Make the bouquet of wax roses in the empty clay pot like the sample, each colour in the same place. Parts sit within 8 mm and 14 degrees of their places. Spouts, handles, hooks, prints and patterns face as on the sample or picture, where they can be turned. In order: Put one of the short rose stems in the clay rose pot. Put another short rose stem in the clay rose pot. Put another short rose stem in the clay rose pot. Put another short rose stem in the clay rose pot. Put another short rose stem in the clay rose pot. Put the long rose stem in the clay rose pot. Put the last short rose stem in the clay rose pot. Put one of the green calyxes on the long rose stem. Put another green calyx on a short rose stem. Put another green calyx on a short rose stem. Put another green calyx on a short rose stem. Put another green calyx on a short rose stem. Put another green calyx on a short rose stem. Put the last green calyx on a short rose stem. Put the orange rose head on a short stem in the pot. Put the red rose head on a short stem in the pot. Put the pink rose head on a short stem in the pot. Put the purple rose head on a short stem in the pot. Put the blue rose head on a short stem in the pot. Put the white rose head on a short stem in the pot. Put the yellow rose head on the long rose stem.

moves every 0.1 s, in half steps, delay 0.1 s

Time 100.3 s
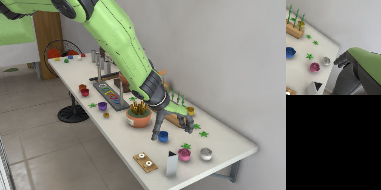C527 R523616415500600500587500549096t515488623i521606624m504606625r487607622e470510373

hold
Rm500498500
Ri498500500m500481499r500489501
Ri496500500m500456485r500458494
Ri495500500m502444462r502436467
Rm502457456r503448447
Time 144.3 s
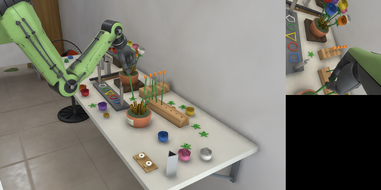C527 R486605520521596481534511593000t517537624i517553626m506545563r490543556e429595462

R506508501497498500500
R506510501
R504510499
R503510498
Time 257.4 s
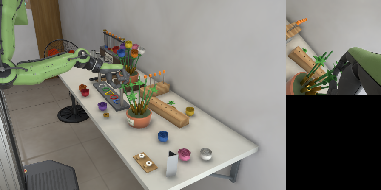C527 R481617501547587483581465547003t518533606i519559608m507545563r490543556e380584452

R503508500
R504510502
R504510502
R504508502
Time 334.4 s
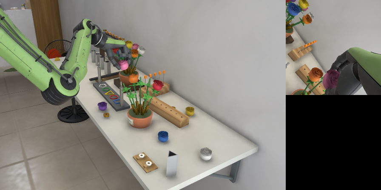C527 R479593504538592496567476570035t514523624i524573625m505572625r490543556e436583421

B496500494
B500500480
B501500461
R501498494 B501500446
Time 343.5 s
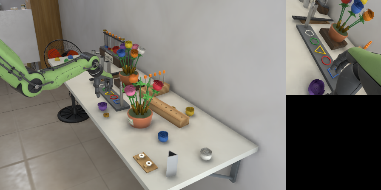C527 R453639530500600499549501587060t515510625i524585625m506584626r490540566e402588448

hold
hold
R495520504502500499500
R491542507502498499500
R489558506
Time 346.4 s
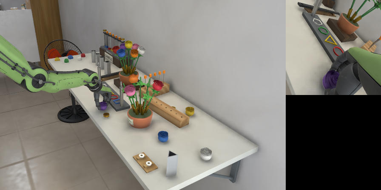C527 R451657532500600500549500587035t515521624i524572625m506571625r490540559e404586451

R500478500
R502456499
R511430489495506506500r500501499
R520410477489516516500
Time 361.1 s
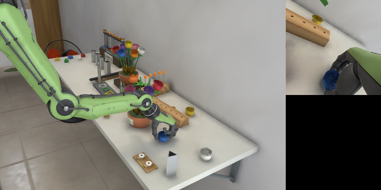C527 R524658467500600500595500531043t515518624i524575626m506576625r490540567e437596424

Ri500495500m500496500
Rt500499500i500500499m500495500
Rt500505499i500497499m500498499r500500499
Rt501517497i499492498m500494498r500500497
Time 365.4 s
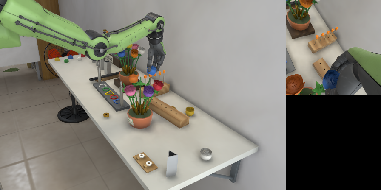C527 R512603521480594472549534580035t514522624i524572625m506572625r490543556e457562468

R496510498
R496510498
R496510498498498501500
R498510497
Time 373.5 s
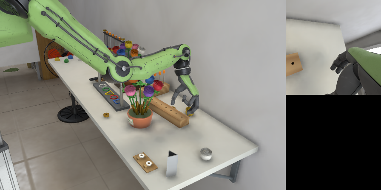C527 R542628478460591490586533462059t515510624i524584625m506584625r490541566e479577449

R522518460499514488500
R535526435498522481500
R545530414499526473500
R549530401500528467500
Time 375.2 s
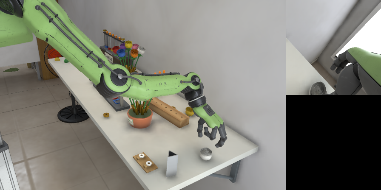C527 R563640438500600500572500431059t515510624i524584625m506584625r490541566e478577424

R498548507500474500500
R499552506500474500500
R501548504500476500500
R500538503500480500500
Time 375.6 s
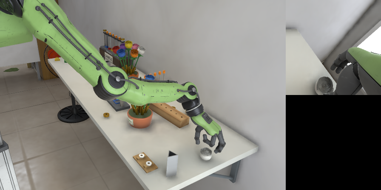C527 R563649439500600500583500444059t515510624i524584625m506584625r490541566e476579425

R500530500500486500500t500502500i500497500m500497500
R500522500502490499500t500506500m500498500
R498518501502492499500t500502500m500497500
R497510500500494500500t500507500i500498500m500498500
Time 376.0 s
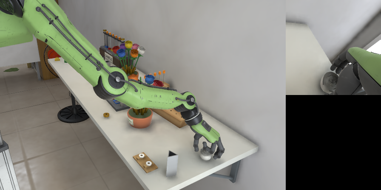C527 R563656440500600500589500455054t515513624i524582625m506583625r490541566e476580427

Rt500499500i499500500m500499500
R500500500i499500500
Rt500502500i500496500m500496500
Rt500504500i501495500m500495500
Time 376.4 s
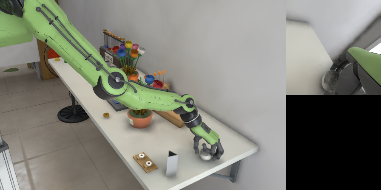C527 R563658440500600500590500457053t515514624i523581625m506581625r490541566e475580427

hold
Rt500504500i500495500m500495500
Rt500503500i500495500m500495500
Rt500503500i500495500
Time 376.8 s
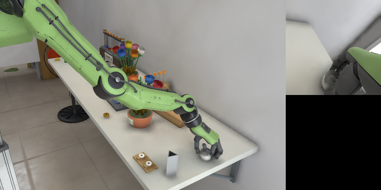C527 R563658440500600500590500457041t515518624i524574625m506574625r490541566e475580427

Rt500499500i500501500m500495500
Rt500505500i499498500m500498500
Rt501516497i499492498m500494498r500500498
Rt502527493i499487497m500490496r500500497
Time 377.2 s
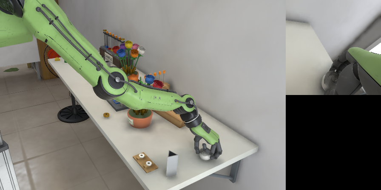C527 R563658440500600500590500457038t515519624i524573625m506572625r490541565e475580427

Rt502524494
Rt502524494i498487497m499488496r500500497
Ri498486497r500500497
Rt502524494
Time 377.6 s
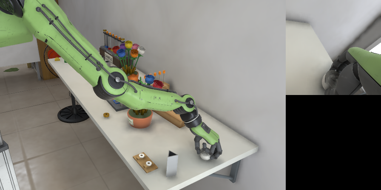C527 R563658440500600500590500457035t515521624i524572625m506571625r490541562e475580427

Rm500488496r500500497
R500496500500502500500t502526493
R500478500500510500500i498486497m500487496r500501497
R498454504500516500500i498485497
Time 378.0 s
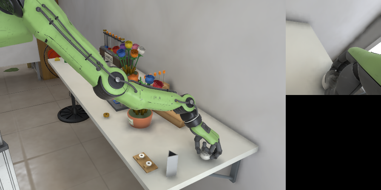C527 R562657440500600500589500455035t515522624i524572625m506571625r490541559e475580427

R494430522497512500500t502527493r500501498
R488412543496504501500
R478404560493492501500
R470404569491480502500r500501499
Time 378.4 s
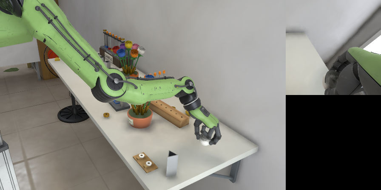C527 R560638447500600497587498451035t515522624i523572626m506571625r490542556e474580422

R463406572490470500500
R457408574492466499500
R449412575492460499500
R445416576489456499500
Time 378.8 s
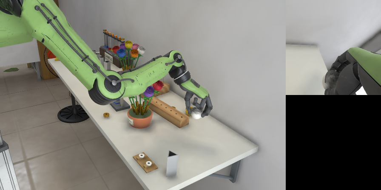C527 R551618462503599490596494474035t515522624i523572626m506571625r490543556e473581421

R438420576489450499500
R432424576489446496500
R427432572488442494500
R421440571487440493500
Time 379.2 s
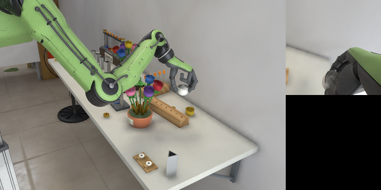C527 R539603475510598485599491507035t515522624i523572626m506571625r490543556e471583422

R418450567487438493500
R414460565485438491500
R410472563487438490500
R404484562488438491500
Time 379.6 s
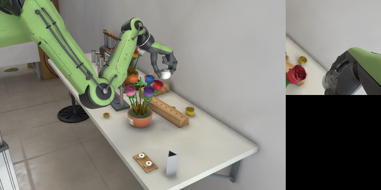C527 R522593488525595483585487551035t515522624i523572626m506571625r490543556e465589427

R396494558489440493500
R387504553492442493500
R382514544495446496500
R383524535496452498500
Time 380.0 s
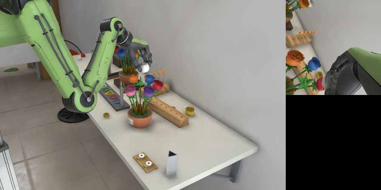C527 R499592499537592490554488583035t515522624i523572626m506571625r490543556e449597435

R393534525498462504500
R410540514499474506500
R442542507502486506500
R471538502
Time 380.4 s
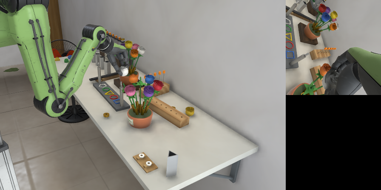C527 R478600504537593498532489594035t515522624i523572626m506571625r490543556e420603438

R490524500
R498510501500500503500
hold
hold
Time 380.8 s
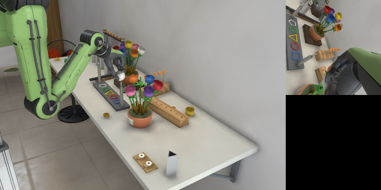C527 R476604504535594498532490594035t515522624i523572626m506571625r490543556e417603437

hold
hold
R502502499
R503506500502500499500
R504510499
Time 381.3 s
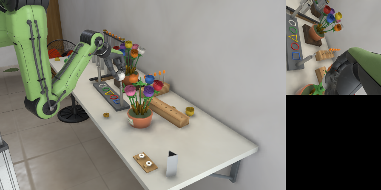C527 R477604504535594498532490594035t515522624i523572626m506571625r490543556e417603436

R504510499500502500500
R504508499
R503508500
R503510500502500499500
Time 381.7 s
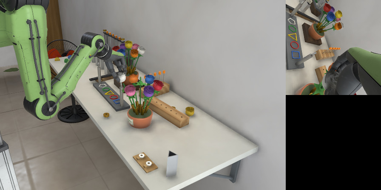C527 R477606504536593498533489594035t515522624i523572626m506571625r490543556e417603435

R504510499502502499500
R504510499
R503510500
R503510500
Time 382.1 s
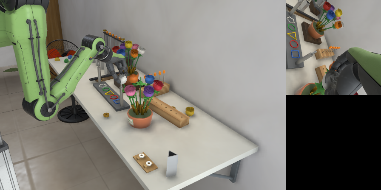C527 R478608504536593499534488593035t515522624i523572626m506571625r490543556e416603433

R504510499500502500500
R504510499
R504512499
R507514499500502500500
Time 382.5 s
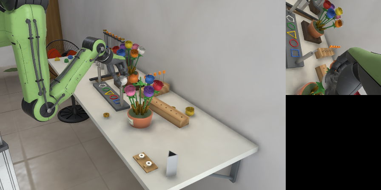C527 R479610504536593499534488593035t515522624i523572626m506571625r490543556e417603432

R507516499
R506516501
R504516499500502500500
R504516499
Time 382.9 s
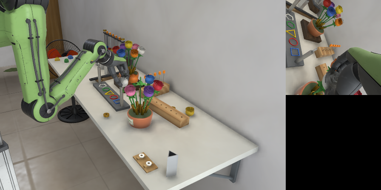C527 R480611504536593499535488593035t515522624i523572626m506571625r490543556e417603431

R504516499
R507514499
R507516499500502500500
R506514501
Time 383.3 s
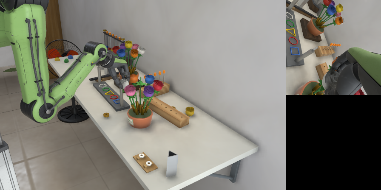C527 R481613504537593499536487592035t515522624i523572625m506571625r490543556e417603429

hold
R503502500
R503502500498500501500
hold
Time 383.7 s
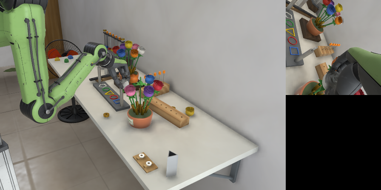C527 R481613504537593499536487592035t514522624i523572626m506571625r490543556e417603429

hold
hold
hold
hold
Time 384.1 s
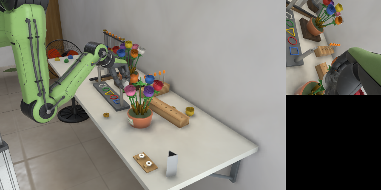C527 R481613504537593499536487592035t514522624i523572625m506571625r490543556e417603430

R499504498498500501500t501514497i499492498m500493498
Rt501500500i500499500m500499500
Rt500499500i500502500m500501500
Rt500498500i500503500m500503500
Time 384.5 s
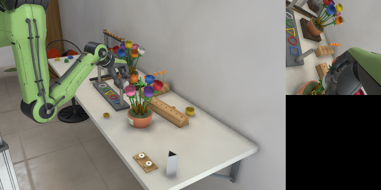C527 R481613504536593499536487592037t515520624i524572626m506571625r490543556e417603430

Rt500498500i500504500m500504500
Rt500493500i500507500m500508500r500499502
Rt500492500i500507500m500509500r500499505
Rm500506500r500499506
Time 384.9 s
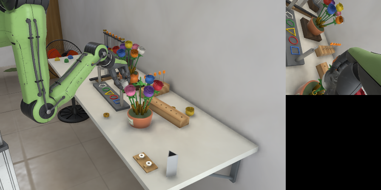C527 R481614503536593499536487592044t514517624i524577626m506576625r490543556e417603430

Rr500499506
Rr500499505
Rt501500500r500499504
hold
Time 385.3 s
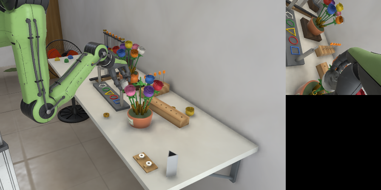C527 R481614503536593499536487592056t514511624i524582626m506582625r490541563e417603430

hold
R491478502500498500500
R486454501497494500500t500498500i500502500m500502500
R493438501499494496500
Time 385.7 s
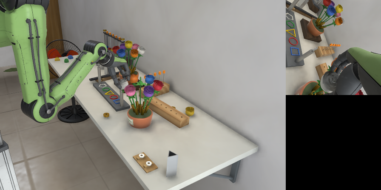C527 R480611504536593499535488593056t515511624i524582625m506582625r490540566e417603430

R510432497500496490500i500502500
R550436486503502478500m500501500
R588444477505508468500
R611462467509510465500
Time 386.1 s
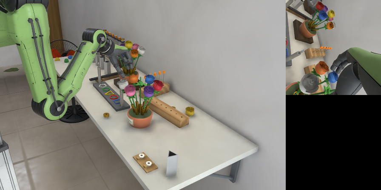C527 R489595501550586500533481593060t515509624i524584626m506584625r490540566e430602429

R618482459508510468500
R615510449509508475500
R607532442511504484500
R592556433512498496500
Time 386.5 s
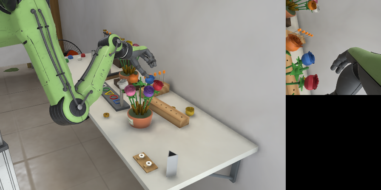C527 R514596491565576502534469589060t515509624i524584626m506584625r490540566e451589403

R579574426512494506500
R560584420512492516500
R542588417514490525500
R520586411519488534500
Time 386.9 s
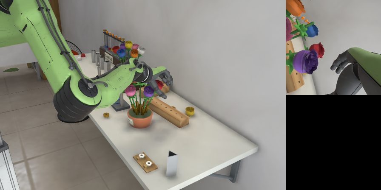C527 R527611477559580511532464588060t515509624i524584626m506584625r490540566e460571386

R503578404519486541500
R491562398520484548500
R481542398519484551500
R479514408515484552500
